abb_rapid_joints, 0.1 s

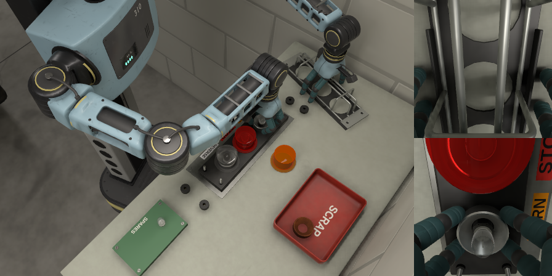R joints 80 9 -87 80 -100 90 89, 472 27 37, 0 0 -100, -95 32 0, 32, tips 19 -24 131, 19 24 131, -19 25 131, -19 -25 131. L joints 84 31 -94 60 89 -82 86, 597 233 14, 0 0 -100, -55 -84 0, 107, tips 19 62 131, 19 -62 131, -19 -62 131, -19 62 131. Torso joints 679. Base. Camera 596 -530 927, -24 44 -87, 91 40 -5
T_ROB_R: MoveAbsJ [80.4,9.2,-86.6,80.1,-99.7,90.1,89.1], vmax, fine, tool0;
T_ROB_R: g_MoveTo 31.6;
T_ROB_R: Set_thumb [19.0,-24.2,130.6];
T_ROB_R: Set_index [18.6,23.7,130.5];
T_ROB_R: Set_middle [-18.6,24.8,130.5];
T_ROB_R: Set_ring [-18.6,-25.1,130.8];
T_ROB_L: MoveAbsJ [84.4,31.1,-93.9,60.1,89.1,-81.7,86.0], vmax, fine, tool0;
T_ROB_L: g_MoveTo 107.3;
T_ROB_L: Set_thumb [18.6,61.6,130.8];
T_ROB_L: Set_index [18.6,-61.9,131.1];
T_ROB_L: Set_middle [-18.6,-61.7,131.4];
T_ROB_L: Set_ring [-18.6,61.7,130.9];
Set_torso [679.2];
Set_base [0.0,0.0,0.0];

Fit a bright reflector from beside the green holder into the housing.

T_ROB_R: MoveAbsJ [80.6,9.1,-86.5,79.9,-99.5,90.4,89.1], vmax, fine, tool0;
T_ROB_R: g_MoveTo 37.9;
T_ROB_R: Set_thumb [19.0,-28.2,130.6];
T_ROB_R: Set_index [18.6,27.7,130.5];
T_ROB_R: Set_middle [-18.6,28.8,130.5];
T_ROB_R: Set_ring [-18.6,-29.1,130.8];
T_ROB_L: g_MoveTo 107.5;
T_ROB_L: Set_thumb [18.6,61.7,130.8];
T_ROB_L: Set_index [18.6,-61.6,131.1];
T_ROB_L: Set_middle [-18.6,-61.4,131.4];
T_ROB_L: Set_ring [-18.6,61.2,131.1];
Set_base [-0.1,0.0,0.0];
